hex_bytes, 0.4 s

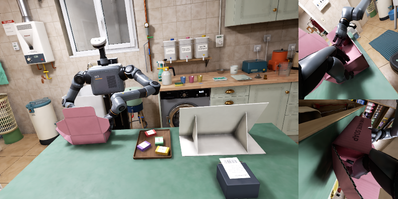R -560 564 970, -14 37 -92, 99 -2 -15, 0, tips 17 42 121, 24 56 123, 6 56 123, -13 42 56. L -352 563 1000, -9 100 1, 100 9 -2, 30, tips 17 -27 123, 26 -72 124, 6 -74 124, -15 -71 121. Base. Camera 614, -4 35 94, 99 10 0

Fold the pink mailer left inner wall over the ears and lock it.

800800800800800800FFF8008008008008008008008008008008008007FF8068107AD7FB804BEA8037E28027FC81E80380080F802800800800800800800
